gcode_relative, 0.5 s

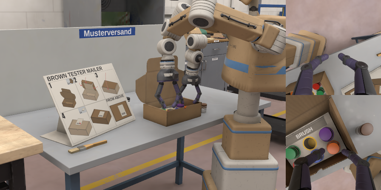R 268 -103 82, 3 -17 -99, -98 -18 0, 45, tips 0 -31 146, 0 30 147. L 399 202 151, -6 16 -99, 94 35 0, 25, tips 0 21 146, 0 -21 146. Base. Camera 550 1575 548, -3 -97 -25, -100 3 2

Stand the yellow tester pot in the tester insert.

T1 G91 G1 X9.9 Y-8.1 Z117.3 A6.4 B1.2 C0.6 S51.9
T2 G91 G1 X0.1 Y-0.4 Z0.1 A0.0 B0.0 C0.0 S25.2
